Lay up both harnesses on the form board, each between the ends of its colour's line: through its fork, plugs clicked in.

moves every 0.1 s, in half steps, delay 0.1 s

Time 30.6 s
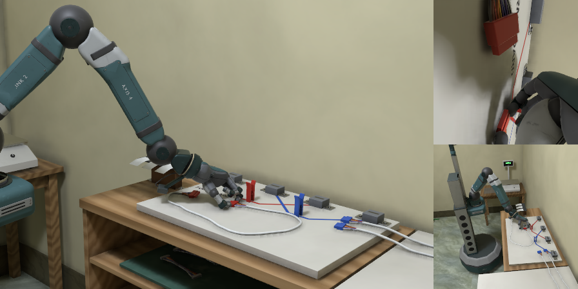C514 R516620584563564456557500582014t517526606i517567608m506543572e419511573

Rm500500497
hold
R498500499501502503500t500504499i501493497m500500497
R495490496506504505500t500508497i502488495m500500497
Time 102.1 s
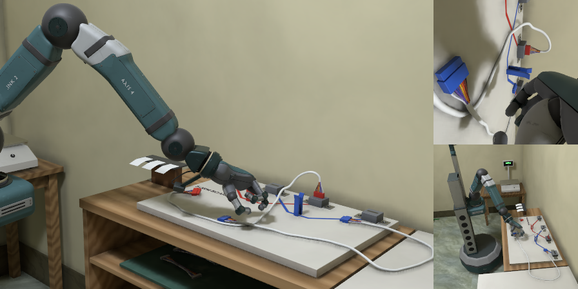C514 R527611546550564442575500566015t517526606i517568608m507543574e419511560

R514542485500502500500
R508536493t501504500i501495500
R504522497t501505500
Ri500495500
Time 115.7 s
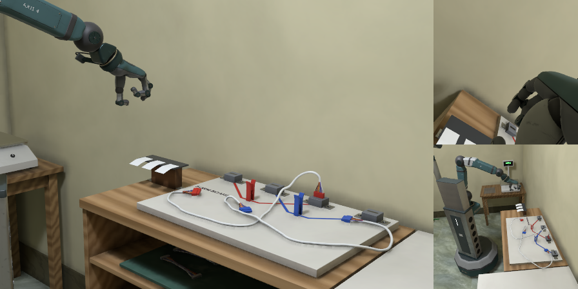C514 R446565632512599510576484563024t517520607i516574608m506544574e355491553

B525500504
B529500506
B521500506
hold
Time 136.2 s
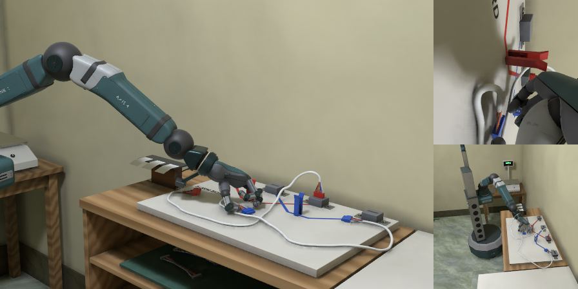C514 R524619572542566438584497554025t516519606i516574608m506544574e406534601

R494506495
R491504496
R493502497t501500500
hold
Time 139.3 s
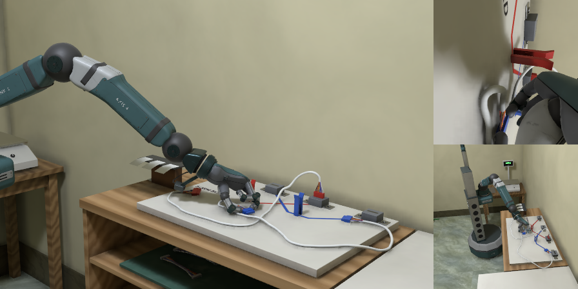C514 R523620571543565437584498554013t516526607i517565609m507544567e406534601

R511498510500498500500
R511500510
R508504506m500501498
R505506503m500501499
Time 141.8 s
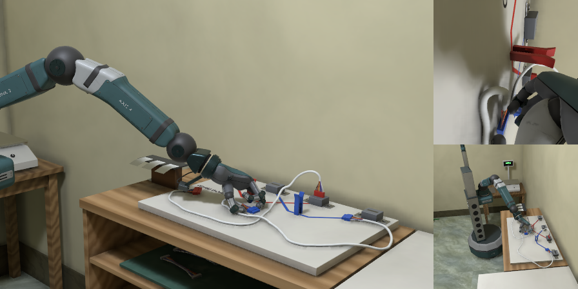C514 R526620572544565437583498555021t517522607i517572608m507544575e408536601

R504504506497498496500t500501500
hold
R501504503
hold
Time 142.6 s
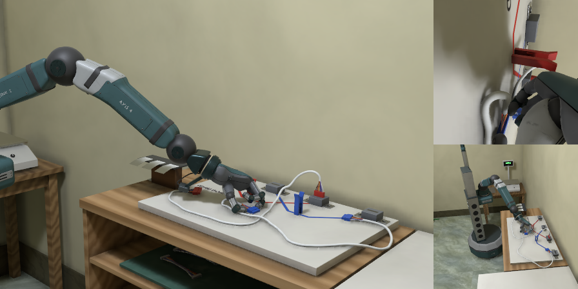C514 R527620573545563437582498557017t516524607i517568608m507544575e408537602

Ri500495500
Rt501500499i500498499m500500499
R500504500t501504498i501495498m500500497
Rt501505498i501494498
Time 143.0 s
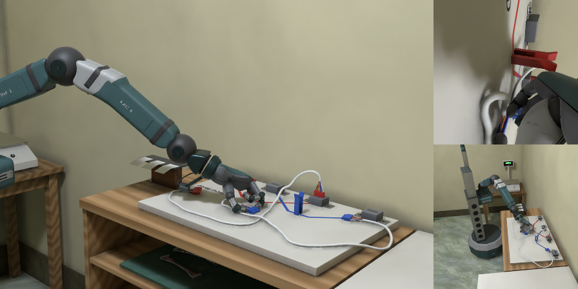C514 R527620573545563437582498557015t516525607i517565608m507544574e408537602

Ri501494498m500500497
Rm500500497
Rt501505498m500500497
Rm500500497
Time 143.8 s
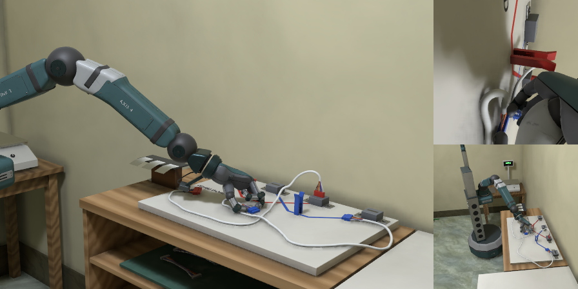C514 R527620573544564437583498556014t516526607i517566609m507544567e408537602

R505498498532522520500
R505500498539528521500m500501497
R505502498541532520500
R504502500531528515500t500503498i501494497m500501500
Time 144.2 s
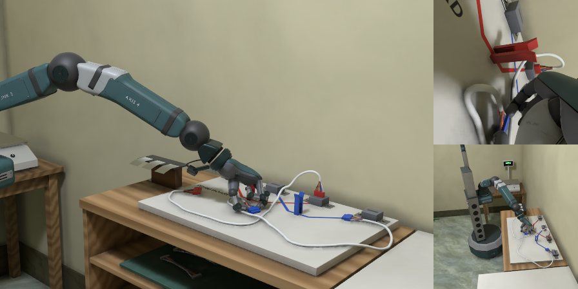C514 R527620573522584451591499541014t517527607i517566609m507545563e409540601

R502502501514514507500t500500499i500499498m500499505
Rt500496500i500505499m500499508
Rt499494500i499507499m499501507
Ri499507500m499500506
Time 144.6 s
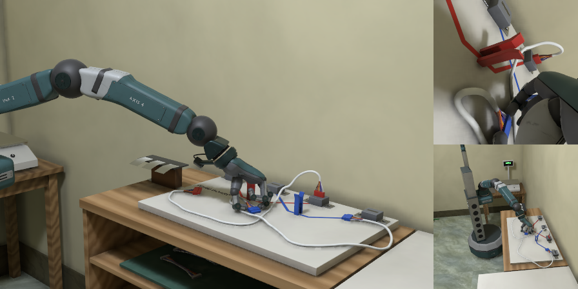C514 R527621574514590459595500532017t517525606i517568608m507544569e411544600

Rt500496500i500503500m500499504
hold
hold
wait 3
Rt500501501
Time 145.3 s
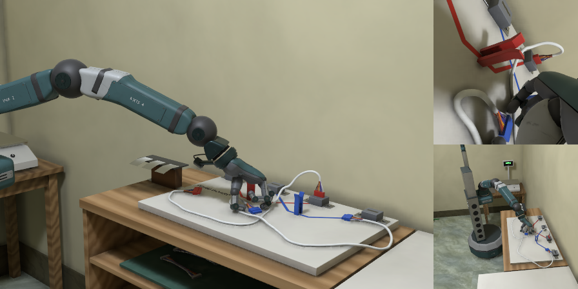C514 R527621574514590458595500532023t516520606i517573608m506543574e411544600

R501500503500500500500
R502500505
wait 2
Rt501501499
R500500500498498499500
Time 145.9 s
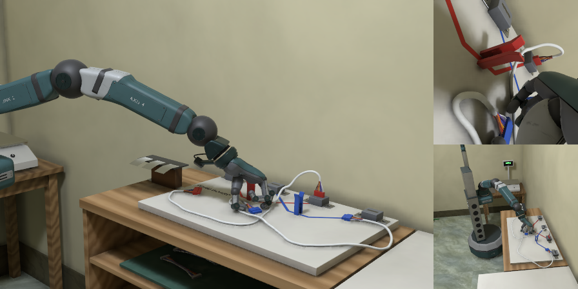C514 R527621574514590459595500532023t516520607i517573608m506543574e411544600

R499498497486488491500t501501499
R499496493471476482500
R498496495462472477500
R499502497461472479500
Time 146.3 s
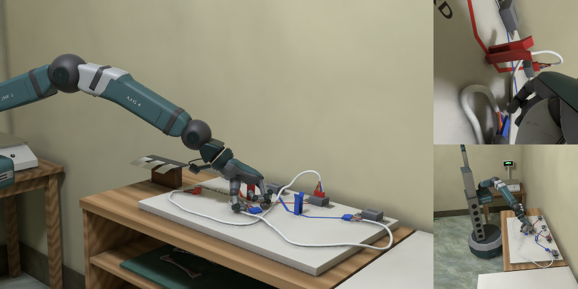C514 R527620573527581449590497543022t517521606i517573608m506543574e410541601

R498506499471482486500t499500500
R499508497t500503500i500496500
Rt500504500i500495500
R500504500500500500500t501504501i500495500
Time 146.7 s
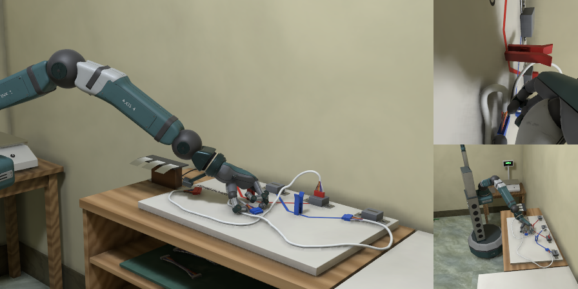C514 R528620573539570440585498553021t516522606i517572608m506543574e409538601

Ri501495500
Rt501503500i501495500
Rt501503500i500495500
Rt501498500i500495500
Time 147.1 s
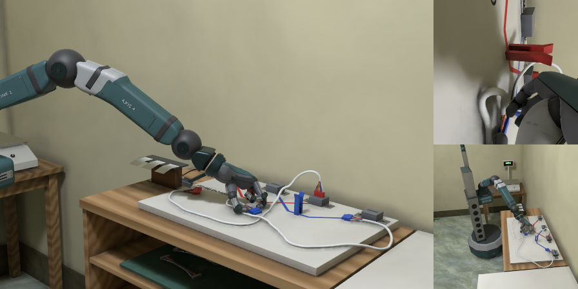C514 R527620572539569440585498553014t516525606i518565608m506543574e409538601

Rt501501499i500499499
R502504501t502504499i501496498m500500498
Rt502506499i501496498m500500497
Rm500500497
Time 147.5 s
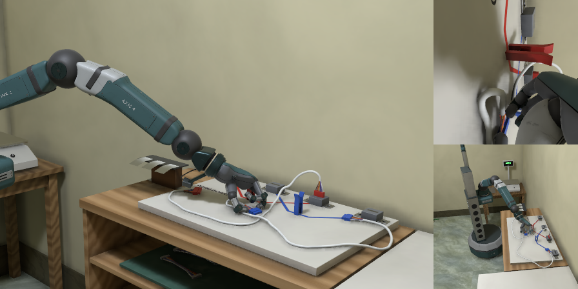C514 R527620572539569440585498553014t516525607i518564608m506543573e409538601

Rt501505498i501494498m500500497
Rm500500497
R503504504m500500497
hold
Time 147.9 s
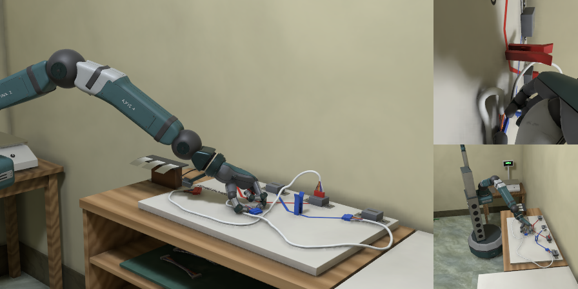C514 R527620572539569440585498553013t516526607i518565609m506544569e409538601

Rt501505498m500500497
R500500500
R500496500m500500497
R503496504510506507500
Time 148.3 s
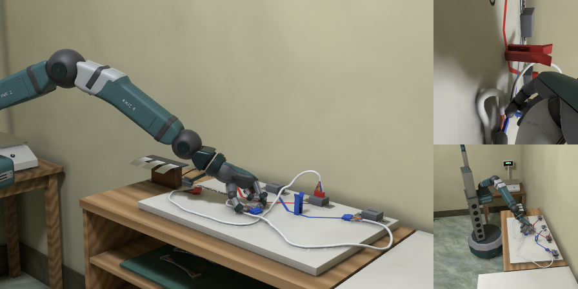C514 R528620573539569440585498553013t516526607i518565609m506544566e409538601

R504496506522512515500
R506498510529518518500i501493497m500501498
R509498513533524518500
R510502516534526517500
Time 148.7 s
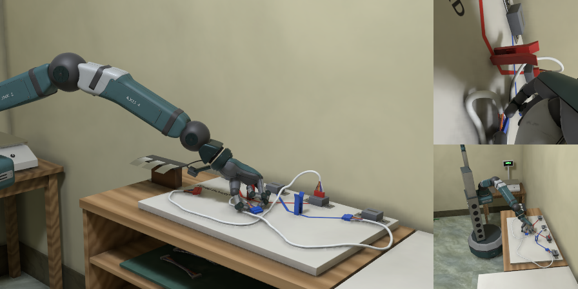C514 R528620574528580447589499546013t517526607i518565609m507544564e410540601

R510504516531528513500m500501500
R506502510521518508500t501503498i501496498m500500502
R502500505507508503500t500499499i499502498m500499506
R501502503t500496499i499507499m500497509
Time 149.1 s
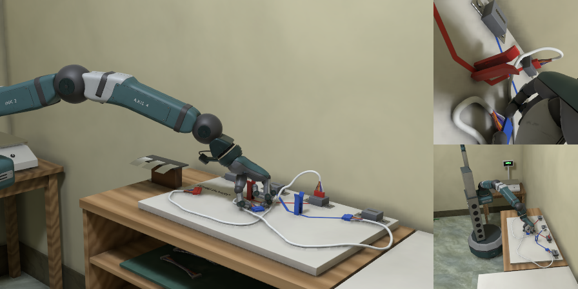C514 R529620577512592462596500530014t517526608i518565609m506545563e413548601

R500500500500500500500t500495500i499507500m500499508
Ri499506500m500500506
R500498500t500498500i500502500
hold
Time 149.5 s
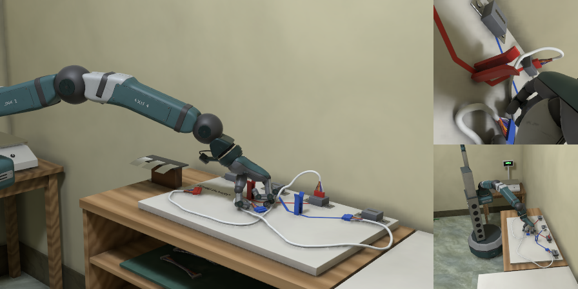C514 R529621578511592463596500529021t517522607i517572608m506543574e413548601

hold
hold
R501492498495496497500t500501500i500499500
R502486496489490495500t500504499i500497499m500500498
R501488494478480490500t500502500i500499500m500501500
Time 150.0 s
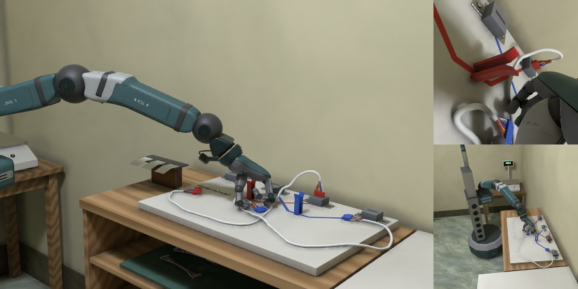C514 R530619577513591461595500531021t517521607i517572608m506543574e413547601

R502496492468472484500t500503499i500497499m500500499
R503500490462470482500t500499500i500499500m500500501
R503502490464474483500t500502499i501497499m500500499
R501502494477484489500t500499500i500499500m500500501
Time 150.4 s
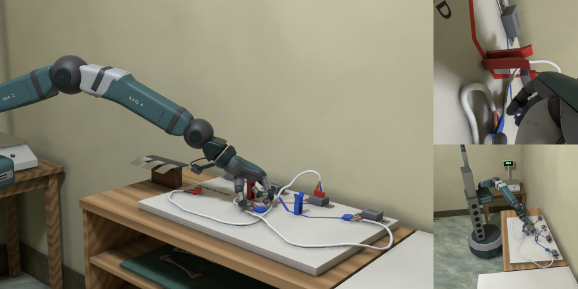C514 R531618575532577445587499549017t517524606i517569607m506543574e410542602

Rt500502500i500498500m500500499
Rt500500501i500501501m500500501
R501500498500500500500i500501501
hold
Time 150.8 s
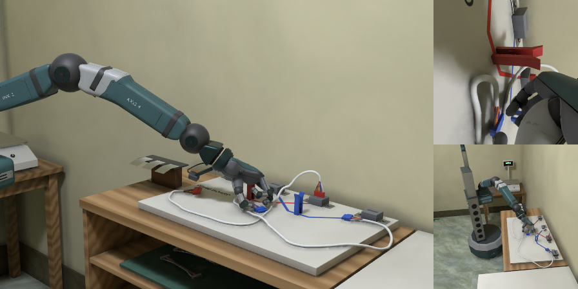C514 R531618574537572441585500553016t517525606i517568607m506543574e410541602

R498500499
hold
hold
R502506501
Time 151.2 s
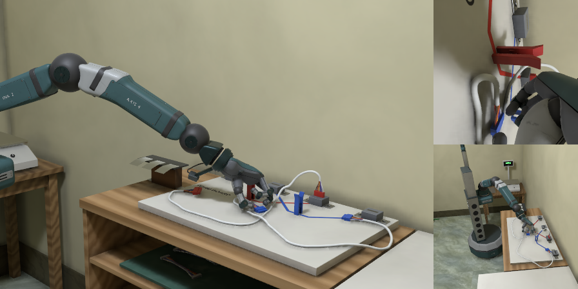C514 R531618574537572441585500553016t517525607i517569608m506543574e410541602

R502512501
R500514500
R500510500
R500506500
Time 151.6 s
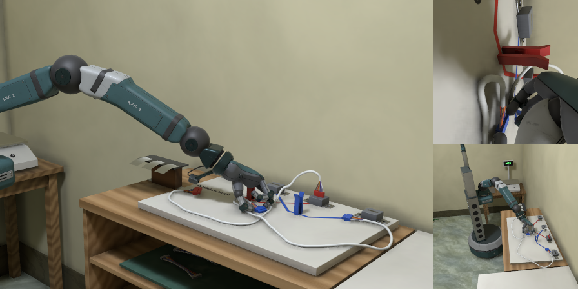C514 R531620574537572441585500553016t517525607i517569608m506543574e410542602

hold
Rt501505500i501495500
R500504500
Ri501495500
Rt500501499i500498499
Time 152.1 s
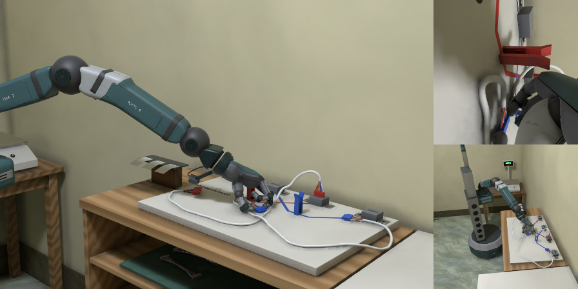C514 R531620574537572441585500553014t517526607i518567608m506543574e410542602

Rt500503498i500496498m500500498
Rt501505498i501495498m500500497
Ri501495498m500500497
Rm500500497
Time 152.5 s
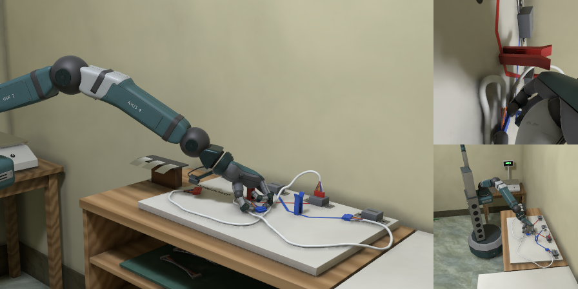C514 R531620574537572441585500553013t516527606i517566608m507544573e411542602

Rm500500497
Rm500500497
hold
R498502499t501507498i501493497m500500497
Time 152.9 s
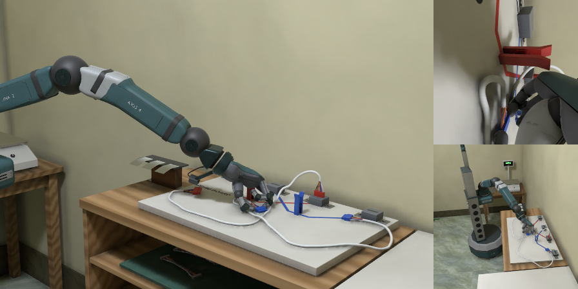C514 R531620574537572441585500553013t516527606i517566608m507544568e411542602

R498496499t502515494i503486493
R500488500t503523489i504478488m500501498
R500480500t504525487i505476486m500501498
R500476500i504476485m500501498
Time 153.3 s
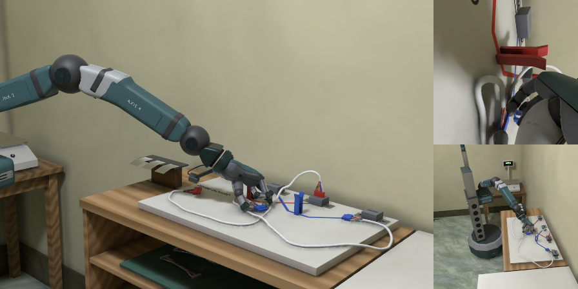C514 R531619574537572441585500553012t517528607i519566608m507544566e410541602

R501472498t503526486m500501498
R501470498t503526486
R500480500m500500499
hold
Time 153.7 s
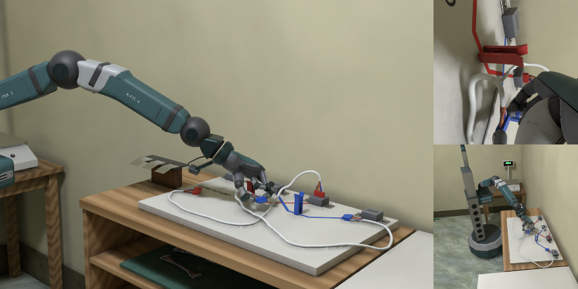C514 R531614574537572441585500553013t518527607i517566608m507545564e409539602

hold
hold
R503458504517512497500
R506420510534524494500
R509408513542530491500
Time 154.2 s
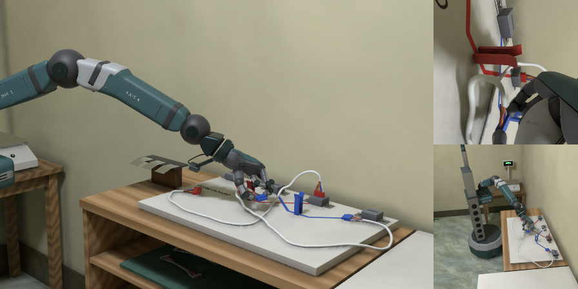C514 R532610575536574443586497550013t518527607i517566608m507545563e408537602

R513420515544530492500
R515438519544530492500
R516456523546530491500
R516476526549532490500
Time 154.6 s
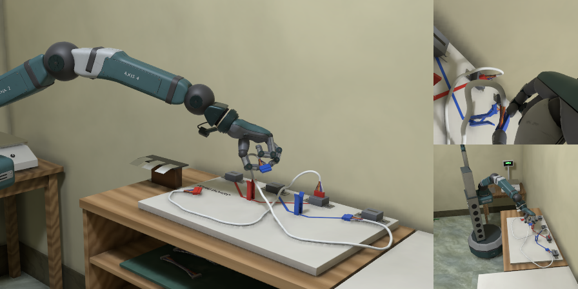C514 R534593578530588462594479526013t518527607i517566608m507545563e406534603

R517492528549532490500
R518502531549532490500
R517508535551532491500
R513514537551532491500
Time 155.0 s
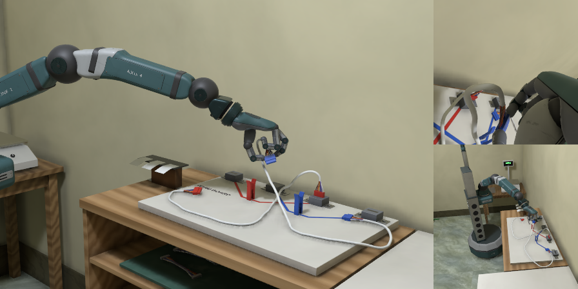C514 R537591585530595489595469493013t518527607i517566608m507545563e408536604

R512518539551532491500
R509522540551530491500
R508526544550530493500
R505530545546526493500
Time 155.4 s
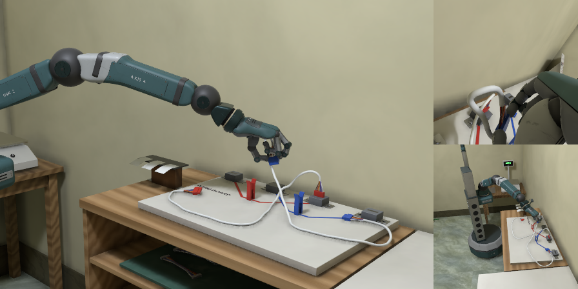C514 R540594595537591517587472460013t518527607i517566608m507545563e409538606

R506532543540522495500
R506534538532516498500
R506534538526512497500
R505536536519508498500
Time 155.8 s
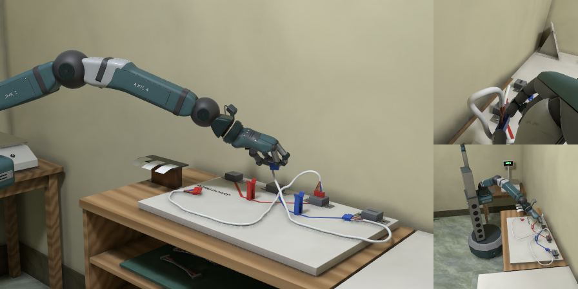C514 R542601604544582536578485439013t518527607i517566608m507545563e410540609

R505538536516506499500
R505536536516506499500
R504536533513504500500
R502522519507502499500
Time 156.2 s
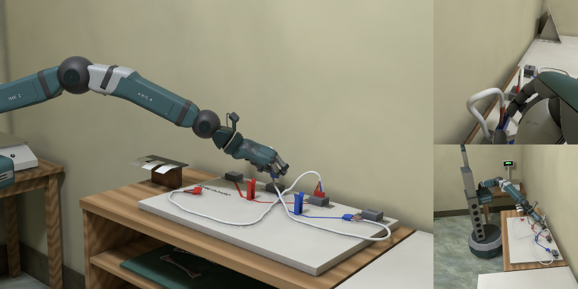C514 R543608611547577543574492434013t518527607i517566608m507545563e412544611

R501508507
hold
hold
R521500499501500494500
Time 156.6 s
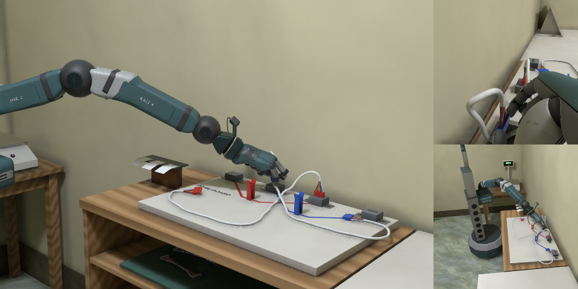C514 R544611615548574546573494432013t518527607i517566608m507545563e413545612

R544500497500500487500
R553506497499500484500
R546508496498500486500
R525516499
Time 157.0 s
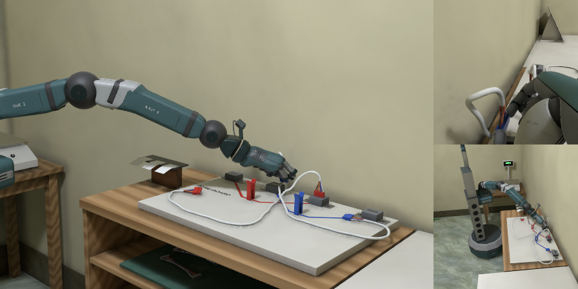C514 R552612615554571546573489432013t518527607i517566608m507545563e416555612

R507524503
R489514514501498503500
R476504522500498509500
R473494523500496513500
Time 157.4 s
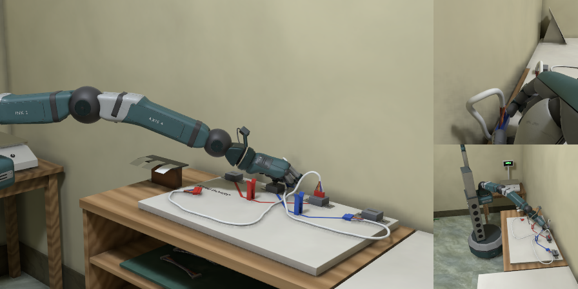C514 R554615616555570546573487433013t518527607i517566608m507545563e418561612

R477490516500498513500
R480486504500500509500
R480484490499502506500
R478488481
